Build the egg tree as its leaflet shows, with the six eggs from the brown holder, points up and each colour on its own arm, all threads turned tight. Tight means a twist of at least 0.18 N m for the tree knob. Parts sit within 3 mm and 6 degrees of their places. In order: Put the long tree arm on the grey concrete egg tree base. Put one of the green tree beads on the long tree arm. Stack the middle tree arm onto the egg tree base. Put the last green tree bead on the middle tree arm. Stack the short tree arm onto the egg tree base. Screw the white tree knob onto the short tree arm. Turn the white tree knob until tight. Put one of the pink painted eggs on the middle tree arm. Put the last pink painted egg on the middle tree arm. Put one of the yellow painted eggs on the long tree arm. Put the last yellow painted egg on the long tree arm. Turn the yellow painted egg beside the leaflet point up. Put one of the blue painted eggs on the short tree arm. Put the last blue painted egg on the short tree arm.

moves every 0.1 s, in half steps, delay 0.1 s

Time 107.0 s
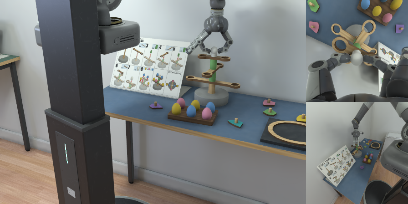C523 R572602646499600501400499498030t500471657i530623659m500525660r470620662e529466586

R502498501500556500500t500509497i500492506m500487494r500495504
R502498501500582500500i500492506r500497502
R500498500500600500500i500492505r500499501
R500498500500606500500i500492505
R500498500500608500500i500492505r500498501
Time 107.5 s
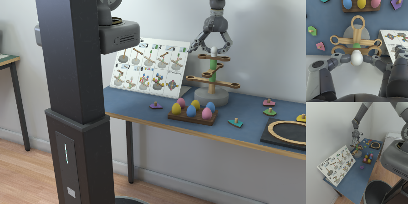C523 R572602646499600501416499555028t500472657i530610668m500524660r470609669e526465590

R500498500500608500500i500492505
R500500500500608500500i500492505
R501500498500608500500i500494503r500496502
R501498498500608500500e468498539
R500498500500608500500m500486494r500495503
